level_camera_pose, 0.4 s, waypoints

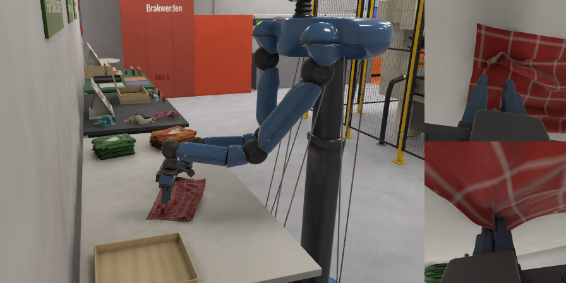R -200 776 1807, -58 80 16, -26 0 -97, 6. L -190 722 1455, -14 99 9, 12 -7 99, 22. Base. Camera 800, 0 31 95, 100 0 0
R450694702442580516474500403006 L453680614486599509512493599022 B500500500

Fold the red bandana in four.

R450694702442580516474500403007 L454679613484598507511495599022
